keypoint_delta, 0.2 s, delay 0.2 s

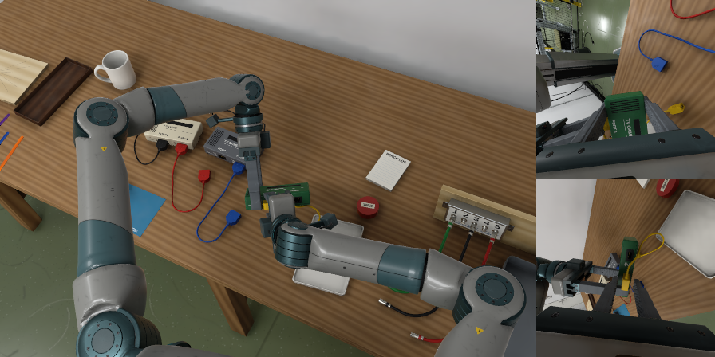R -109 1113 650, -24 66 71, 3 74 -67, 36. L -146 1156 696, 3 74 -67, -3 67 74, 77. Camera 2090, -9 84 54, 99 10 0

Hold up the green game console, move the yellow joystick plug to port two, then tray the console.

R500503504499501500498501500 L500499500501494492500507507
